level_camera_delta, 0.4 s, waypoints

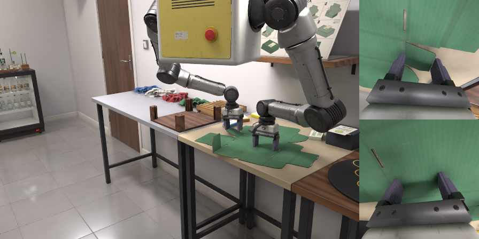R 362 525 1284, -3 100 -4, -78 0 63, 80. L 254 500 1480, 7 100 -6, -78 9 62, 60. Base. Camera 540, -1 29 96, 100 4 0

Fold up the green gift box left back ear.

R498512496498500501499 L494522502496500495499 B500500500
